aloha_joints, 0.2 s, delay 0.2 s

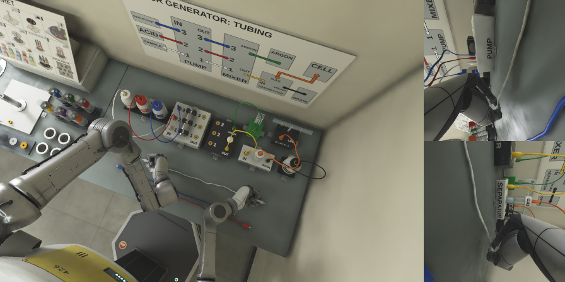R joints -3 13 -30 83 -57 -59 26, 519 -324 36, 17 -80 -57, 98 20 0, 0, tips 16 37 134, 17 60 136, 7 47 72, -11 44 64. L joints 65 9 -134 96 52 -106 121, 424 179 35, -15 80 -58, -98 -19 0, 0, tips 17 -39 134, 20 -61 137, 7 -47 73, -11 -44 65. Torso joints 922. Base. Camera 399 -164 1231, 20 12 -97, 50 -87 0
[1.137, 0.153, -2.330, 1.671, 0.913, -1.849, 2.114, 0.00, 0.017, -0.039, 0.134, 0.020, -0.061, 0.137, 0.007, -0.047, 0.073, -0.011, -0.044, 0.065, -0.054, 0.232, -0.523, 1.444, -1.000, -1.027, 0.460, 0.00, 0.016, 0.037, 0.134, 0.017, 0.060, 0.136, 0.007, 0.047, 0.072, -0.011, 0.044, 0.064, 0.922, 0.000, 0.000, 0.000]

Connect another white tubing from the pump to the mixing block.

[1.143, 0.158, -2.323, 1.683, 0.920, -1.858, 2.113, 0.00, 0.018, -0.050, 0.131, 0.020, -0.047, 0.131, 0.007, -0.048, 0.068, -0.011, -0.045, 0.061, -0.055, 0.231, -0.522, 1.456, -0.996, -1.035, 0.446, 0.00, 0.017, 0.049, 0.131, 0.019, 0.048, 0.132, 0.007, 0.048, 0.069, -0.011, 0.045, 0.061, 0.922, 0.000, 0.000, 0.000]
